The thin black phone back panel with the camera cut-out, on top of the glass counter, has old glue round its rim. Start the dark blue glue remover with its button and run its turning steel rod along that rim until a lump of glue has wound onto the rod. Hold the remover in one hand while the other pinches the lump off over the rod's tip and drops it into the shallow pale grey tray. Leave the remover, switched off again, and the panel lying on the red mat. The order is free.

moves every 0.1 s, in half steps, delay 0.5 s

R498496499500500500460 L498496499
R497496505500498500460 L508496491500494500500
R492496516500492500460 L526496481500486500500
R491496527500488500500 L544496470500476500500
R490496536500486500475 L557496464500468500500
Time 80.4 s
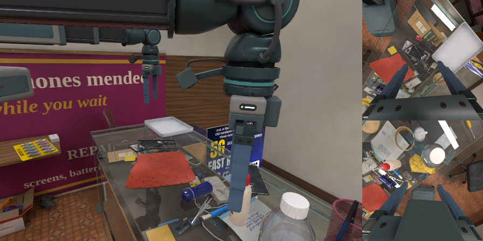C518 R522548317500600500477500403080e498485316 L471548460500600500524500597080e450485447

R488496542501484498500 L563496459501464498500
R488496542501482498500 L564496457501462498500
R488496542500482500500 L564496457500462500500
R490496543500482500500 L565496458498462499500
R490496543500482500500 L565496458498464499500
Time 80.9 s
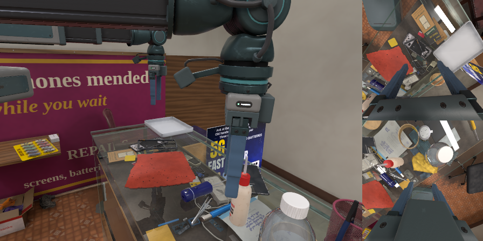C518 R522548321500600499483499402043e497485319 L479548455500600500511500599080e455485444

R487496544500482500500 L567496456500464500500
R488496542502484501500 L567496456500462500500
R488496542502482501500 L565496458501462498500
R489496540500482500500 L565496458501464498500
R488496542501484498500 L564496457498464499500
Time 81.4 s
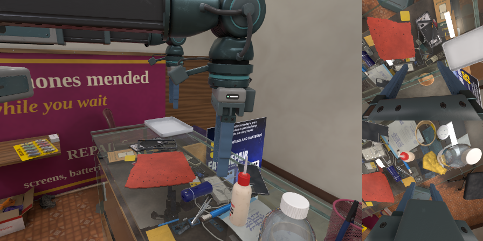C518 R519548333500600499499499400039e495485329 L497548444500600500476500597080e472485436

R488496542501484498500 L564496457498462499500
R488496542500482500500 L565496458500462500500
R488496542500482500500 L565496458500464500500
R488496542500482500500 L565496458501464498500
R488496542500482500500 L564496457501462498500
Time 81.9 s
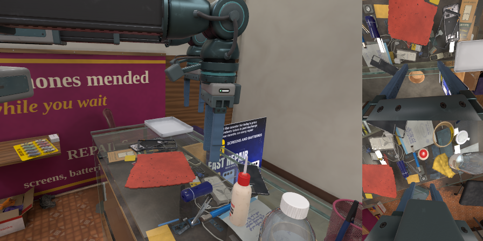C518 R517548345500600499516499401039e493485339 L515548433500600501444499583080e490485427

R488496542502482501500 L565496458498462499500
R489496540502484501500 L567496456498464499500
R488496542500484500500 L565496458500464500500
R488496542501482498500 L564496457501464498500
R488496542501482498500 L565496458501462498500
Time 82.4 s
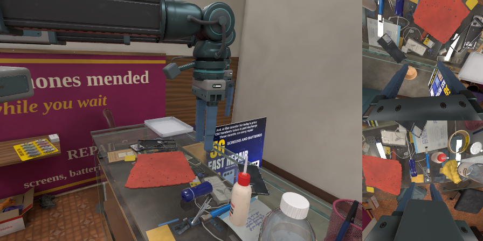C518 R515548357500600499532499405039e491485350 L534548421500600501419499559080e507485418

R490496536500486500500 L555494463500468500500
R492496525500490500500 L540496473500476500500
R493496515500494500500 L522496483498486499500
hold
hold
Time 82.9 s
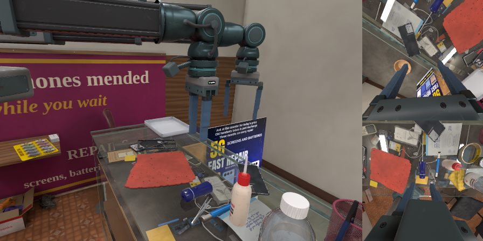C518 R512548369500600500547500412039e489485360 L552548410500600500404500527080e525485408

hold
hold
hold
R498496499
R498504499e503508499 L498504499e501508498
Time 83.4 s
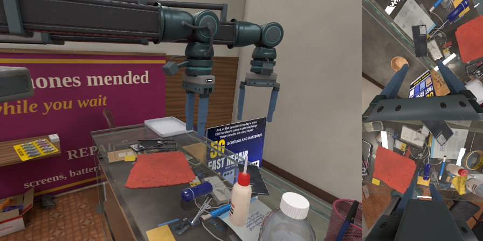C518 R511548374500600500553500415039e488485365 L560548405500600500401500512080e535485404

R498518499e503522499 L498516499e501522498
R498532499e501536498 L497530498e501536498
R498544499e501542498 L497542498e499542497
R497552498e501544498 L497552498e501544498
R497552498e501544498 L498552499e501544498
R497554498e501544498 L498552499e501544498
R498554499e503544499 L498552499e501544498
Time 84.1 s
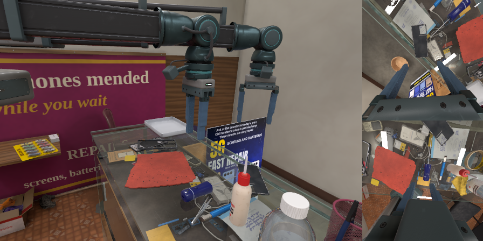C518 R511551374500600500553500415039e488487365 L560551405500600500401500512080e535487404

R498552499e503544499 L497550498e501544498
R498554499e501544498 L497554498e501544498
R497552498e501544498 L498552499e501544498
R497552498e501544498 L498550499e501544498
R498552499e501544498 L498550499e501544498
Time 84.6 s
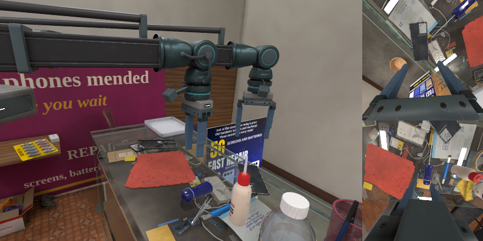C518 R511563374500600500553500415039e488499365 L560563405500600500401500512080e535499404

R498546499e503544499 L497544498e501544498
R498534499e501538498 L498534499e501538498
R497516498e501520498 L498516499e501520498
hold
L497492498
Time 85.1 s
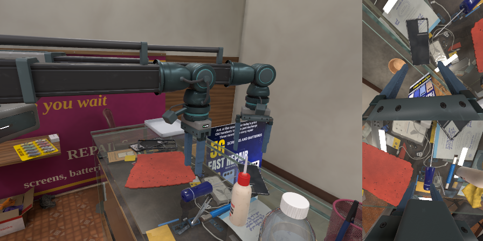C518 R511576374500600500553500415039e488512365 L560576405500600500401500512080e535512404

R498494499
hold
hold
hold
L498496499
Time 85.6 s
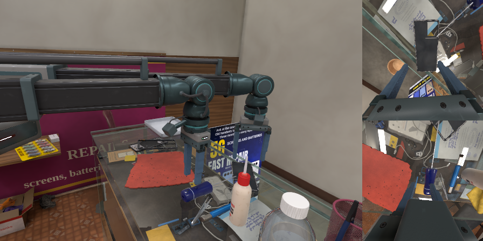C518 R511582374500600500553500415039e488519365 L560582405500600500401500512080e535519404

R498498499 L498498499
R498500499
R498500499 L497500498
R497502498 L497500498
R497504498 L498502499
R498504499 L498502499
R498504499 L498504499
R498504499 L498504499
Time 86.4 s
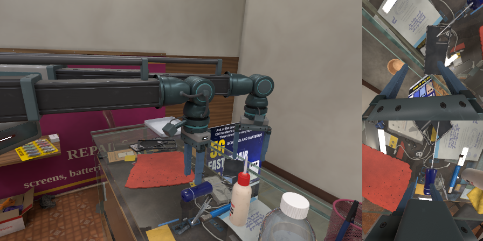C518 R512583374500600500553500415039e488519365 L560583405500600500401500512080e535519404

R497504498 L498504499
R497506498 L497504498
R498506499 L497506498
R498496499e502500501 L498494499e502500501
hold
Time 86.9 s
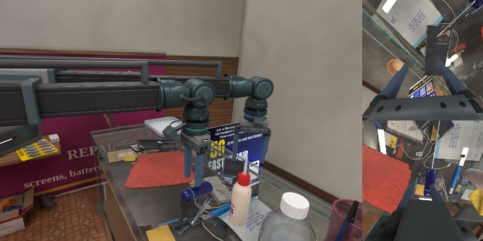C518 R511584374500600500553500415039e488521365 L560585405500600500401500512080e535521404

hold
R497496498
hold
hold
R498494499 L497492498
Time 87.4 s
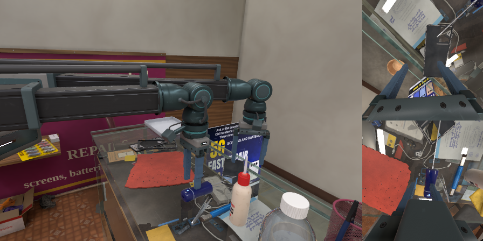C518 R511586374501600499553499415039e488523366 L560586405500600500401500512080e535523404

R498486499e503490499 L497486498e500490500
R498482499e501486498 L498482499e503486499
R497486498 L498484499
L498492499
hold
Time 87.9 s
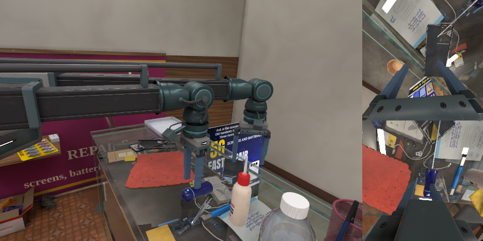C518 R511586374500600500553499415039e488523365 L560586405500600500401500512080e535523404

hold
hold
hold
hold
hold
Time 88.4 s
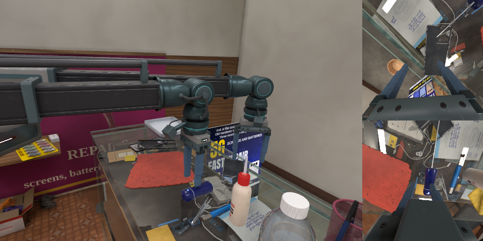C518 R511584374500600500553500415039e488521365 L560584405500600500401500512080e535521404

hold
hold
hold
hold
hold
